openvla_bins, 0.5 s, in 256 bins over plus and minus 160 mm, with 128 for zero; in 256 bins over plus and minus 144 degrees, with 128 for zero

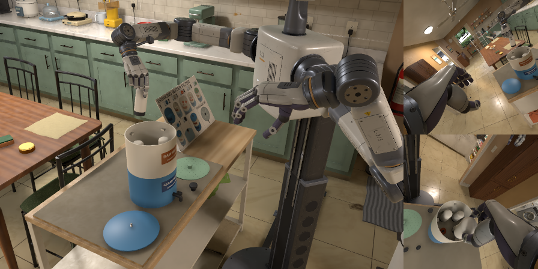R -230 -164 1346, -2 87 49, 54 42 -73, 25, tips 15 19 124, 15 73 125, 6 45 63, -10 43 56, -22 42 51. L 114 -22 750, -40 70 59, 81 57 -13, 50, tips 15 -14 125, 21 -79 125, 4 -79 125, -13 -80 121, -27 -82 110. Base. Camera 1776, 3 -87 -49

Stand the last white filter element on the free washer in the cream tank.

136 143 129 129 95 110 29 128 128 128 128 128 128 128 128 128 128 128 128 128 128 128 128 128 128 128 128 128 132 128 128 128 128 128 128 128 128 128 128 128 128 128 128 128 128 128 128
